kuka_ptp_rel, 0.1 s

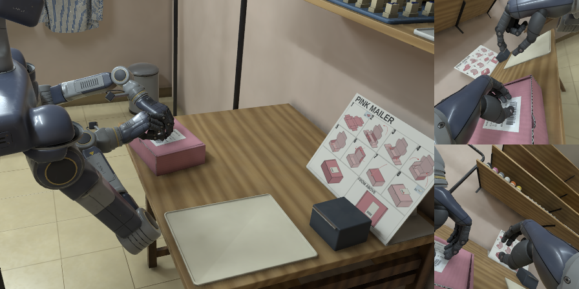R joints 2 35 -83 110 -63 -98 69, 452 30 953, 86 -8 -50, 50 -7 87, 20, tips 15 29 124, 24 64 125, 6 65 125, -10 40 66, -21 40 60. L joints 61 63 -74 96 98 -63 -42, 495 141 872, 12 -28 -95, -39 87 -31, 14, tips 15 -33 124, 21 -62 125, 4 -62 126, -12 -63 122, -28 -65 110. Torso joints 464. Base. Camera -91 -1077 1596, 49 72 -49, 84 -53 5

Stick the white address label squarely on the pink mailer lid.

R: PTP_REL {A1 -0.07, A2 -0.01, A3 -0.03, A4 0.03, A5 -0.08, A6 -0.09, A7 -0.04}
R: GRIP(52.9)
R: SET_thumb({thumb_x 0.0, thumb_y -1.8, thumb_z 0.1})
R: SET_index({index_x 0.8, index_y 1.0, index_z 0.0})
R: SET_middle({middle_x 0.0, middle_y 2.1, middle_z 0.0})
L: PTP_REL {A1 1.07, A2 1.01, A3 1.59, A4 -0.02, A5 1.61, A6 -1.96, A7 -0.37}
L: GRIP(64.5)
L: SET_thumb({thumb_x 0.2, thumb_y 9.5, thumb_z -1.8})
L: SET_index({index_x 0.0, index_y -4.8, index_z 0.0})
L: SET_middle({middle_x 0.0, middle_y -6.8, middle_z 0.0})
L: SET_little({little_x -1.0, little_y -4.8, little_z 0.1})
